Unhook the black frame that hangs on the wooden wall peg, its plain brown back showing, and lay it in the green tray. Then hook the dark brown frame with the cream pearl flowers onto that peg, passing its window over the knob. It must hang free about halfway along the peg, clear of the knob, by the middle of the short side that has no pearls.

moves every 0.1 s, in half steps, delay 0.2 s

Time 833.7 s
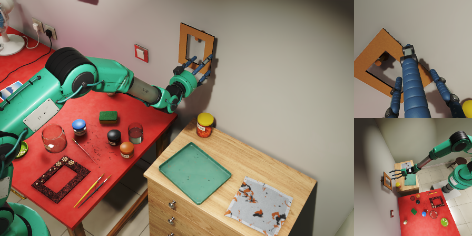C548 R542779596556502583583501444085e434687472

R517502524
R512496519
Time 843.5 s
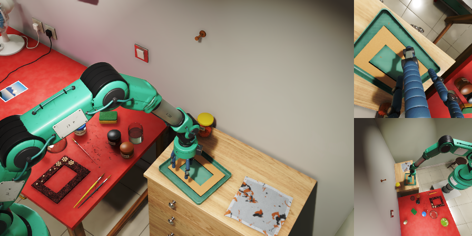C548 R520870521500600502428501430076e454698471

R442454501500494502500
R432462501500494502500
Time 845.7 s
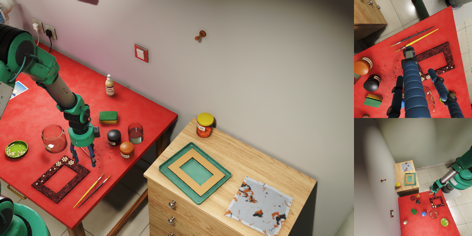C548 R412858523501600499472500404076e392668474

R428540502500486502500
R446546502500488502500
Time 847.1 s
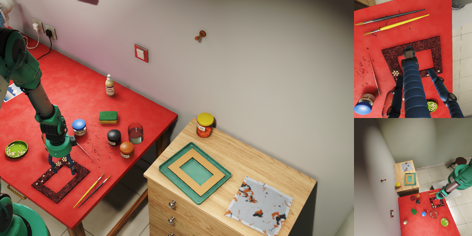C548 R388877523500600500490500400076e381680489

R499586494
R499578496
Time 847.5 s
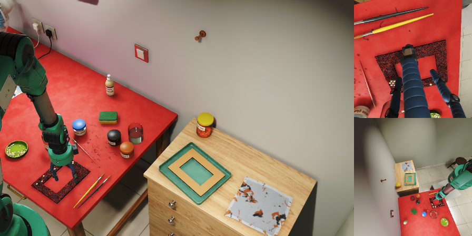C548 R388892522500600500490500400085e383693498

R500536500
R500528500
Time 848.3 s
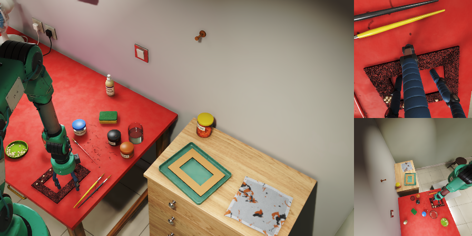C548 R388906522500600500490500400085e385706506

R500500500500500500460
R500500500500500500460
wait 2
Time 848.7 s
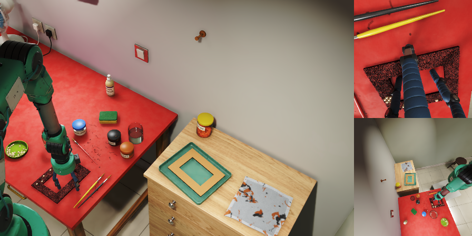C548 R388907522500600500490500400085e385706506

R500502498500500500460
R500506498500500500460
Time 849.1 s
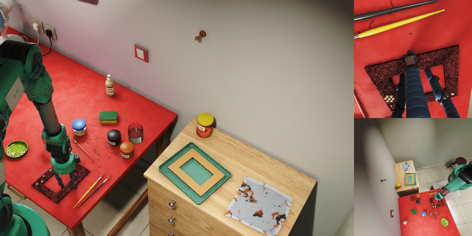C548 R388906522500600500490500400056e385705506

R498506498500500500490
hold
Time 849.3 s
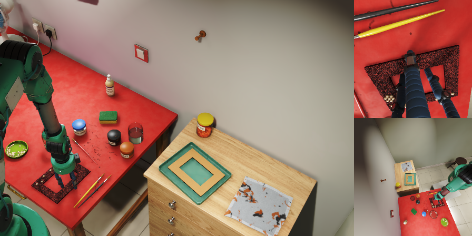C548 R388906522500600500490500400056e385705506

hold
hold
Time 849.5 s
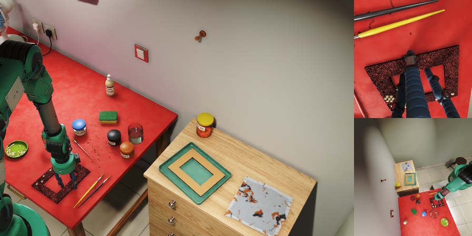C548 R388906522500600500490500400056e385705506

R500506498
hold
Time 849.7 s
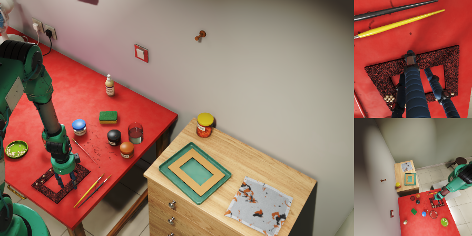C548 R388906522500600500490500400056e385705506

hold
R500494498
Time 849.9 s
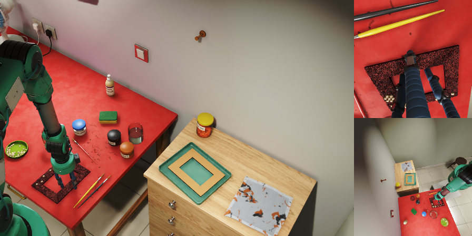C548 R388906522500600500490500400056e385705506

R500480498
R500452500
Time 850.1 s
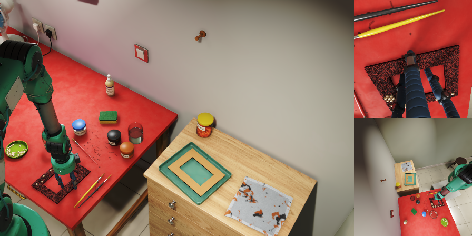C548 R388906522500600500490500400056e385705506

R500428502
R503408503500496500500
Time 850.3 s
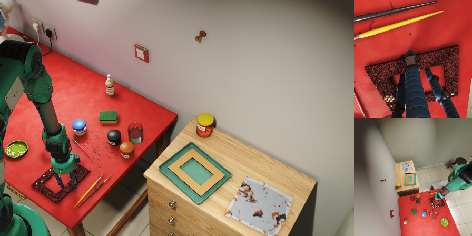C548 R388903521500600500490500400056e384701503

R507400504502492498500
R514396509507484497500
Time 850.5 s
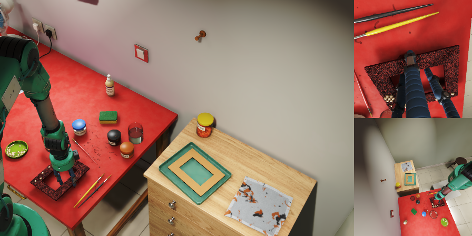C548 R388897522500600500490500400056e384697501

R520402513511476496500
R523414515513470495500
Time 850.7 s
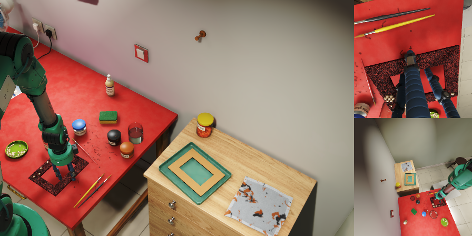C548 R389886522501600502493502400056e383687494

R524426514514468493500
R525434516514468491500
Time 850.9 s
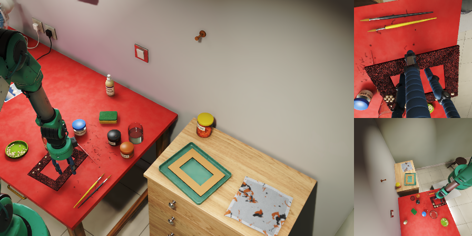C548 R391873524502600508505507400056e382675482

R527440516514468491500
R529442519515466489500
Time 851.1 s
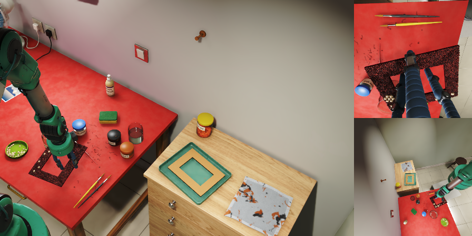C548 R393867525503599512514511402056e382672479

R531444519515466487500
R533444518513468487500
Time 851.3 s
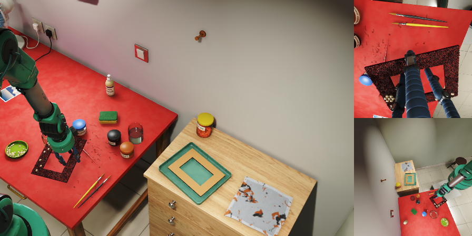C548 R397859527505598519530517406056e382665471

R534446520514470485500
R538446523514470483500
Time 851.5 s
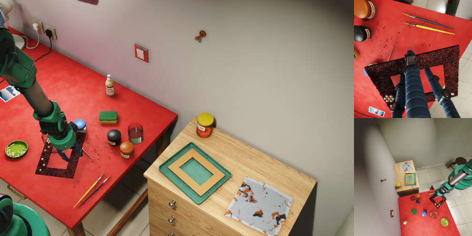C548 R399855529507597524540520410056e382663468

R539448519512470482500
R540448523511470480500
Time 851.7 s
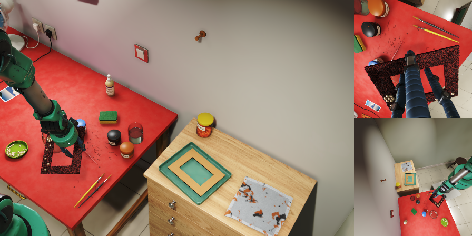C548 R404848532509595531553522418056e381661457

R541452526511472478500
R544448524512470476500
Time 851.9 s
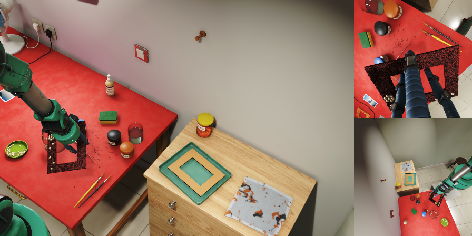C548 R407843533511593536562522424056e381660454

R548448525512470474500
R547454527510472476500
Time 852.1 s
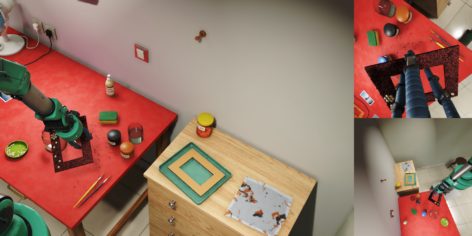C548 R412838536515590541573518434056e378663441

R544456522510474476500
R546456525508474473500
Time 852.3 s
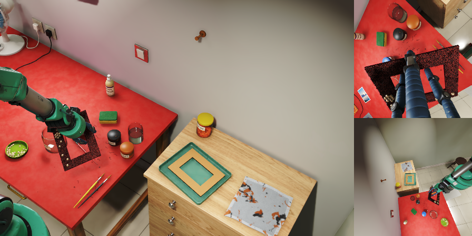C548 R416833539517587546580515441056e377664437

R546458525506476473500
R546458525507476471500e489522465
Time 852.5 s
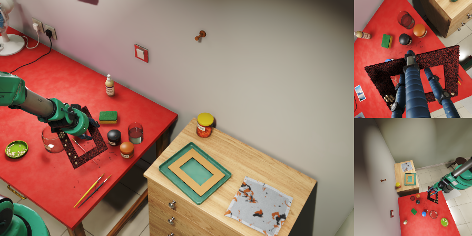C548 R420829541520584551586509450056e376666432

R547462527507476471500
R557458531506474464500
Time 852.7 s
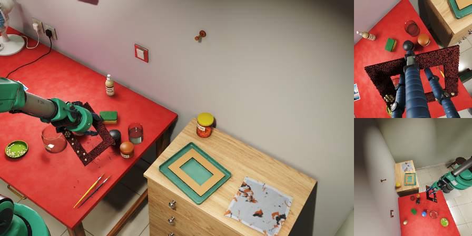C548 R425824544524580555591501459056e374669426

R561452530507474461500
R555458527504478464500
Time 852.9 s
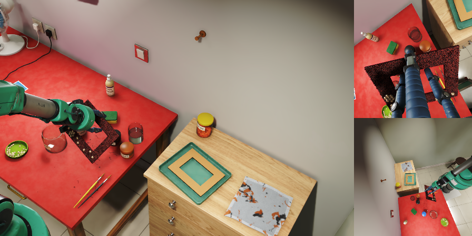C548 R430821547527576559594492468056e373672423

R550466526503480468500
R550466526501480467500
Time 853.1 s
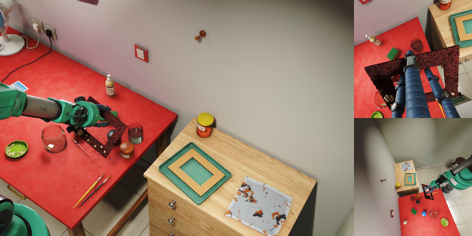C548 R436815550531571564595479477056e373675421

R550466524501480467500
R548466525502482466500
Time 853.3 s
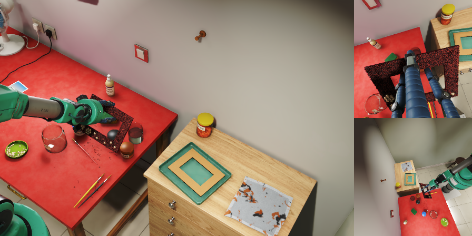C548 R440813553534567566594471482056e373675421

R547466527502484466500
R548468525500486465500
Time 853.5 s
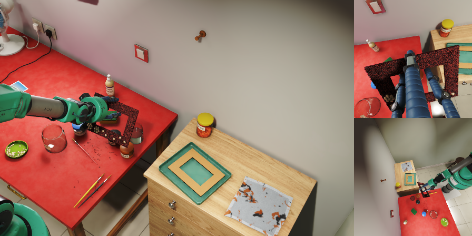C548 R446809555536563569591460489056e374676422

R547466527500484465500
R545468527498486465500
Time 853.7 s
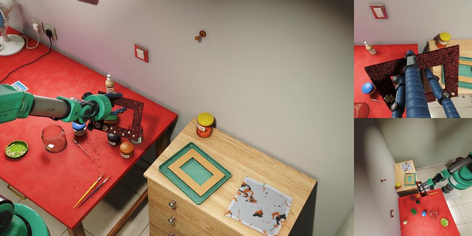C548 R451806558540558571585448494056e375677423

R545470527498486465500
R545472527498488465500
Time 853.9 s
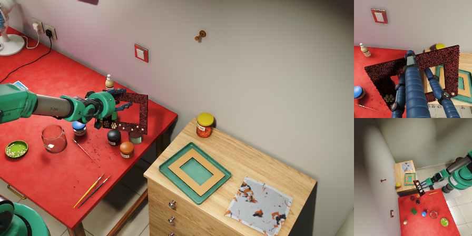C548 R456802562542553574578437500056e376678425

R545470527498488465500
R543470528496490462500
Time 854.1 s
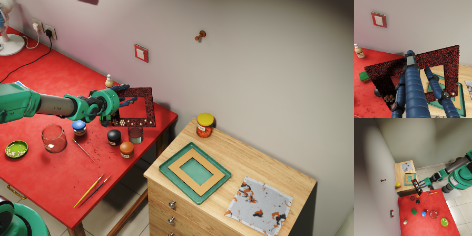C548 R461799565545548575569428504056e378679427

R542470530496490462500
R544474531496490464500
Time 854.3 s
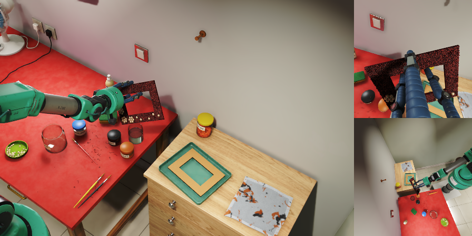C548 R466796567547542577559419508056e379681429

R545474529496492464500
R542474530496492462500
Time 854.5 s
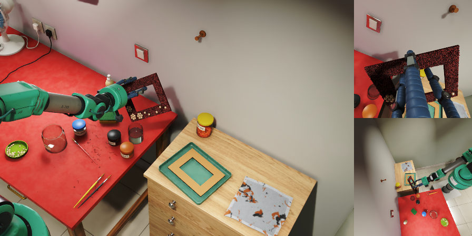C548 R470793571550537578546412512056e381682431

R542472532496494462500
R542474532494494464500
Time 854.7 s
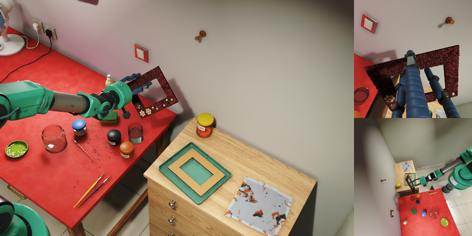C548 R476789575552530580530406515056e385685435

R542476532494494464500
R542476532494494462500
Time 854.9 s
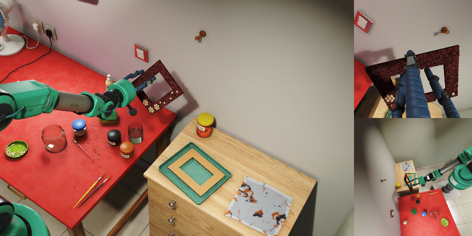C548 R480787578554525581520403517056e386686437

R544478534494496462500
R544480541494498462500
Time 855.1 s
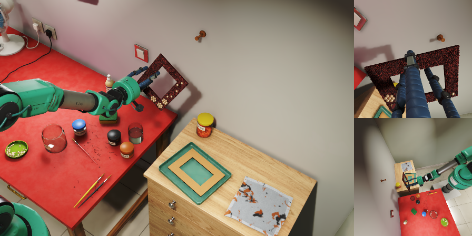C548 R485784582555519582503402520056e390689442

R547478545494498464500
R557478556493498466500
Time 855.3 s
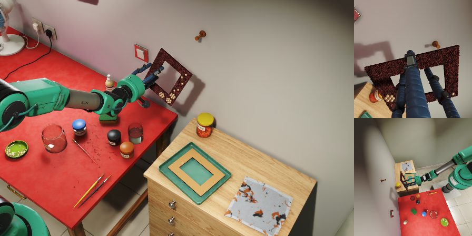C548 R489782585555514582492403522056e391690444

R563476565495500468500
R561484565495500476500
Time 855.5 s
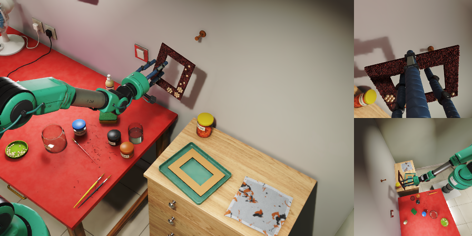C548 R496779591556507582475406525056e397695451

R550490559497500485500
R535492543
